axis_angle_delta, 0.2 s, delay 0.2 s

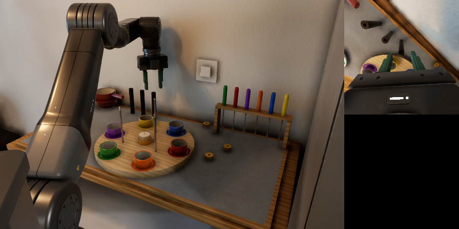R 691 -315 156, 0 0 -100, 8 -100 0, 47. Base. Camera -337 -146 511, 88 -21 -42, -23 -97 -1

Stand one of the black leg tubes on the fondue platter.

position: 0.0 0.0 -1.0; rotation: 0.20 -0.49 0.85 0.2; gripper: 3.4
base: 0.0 0.0 0.0
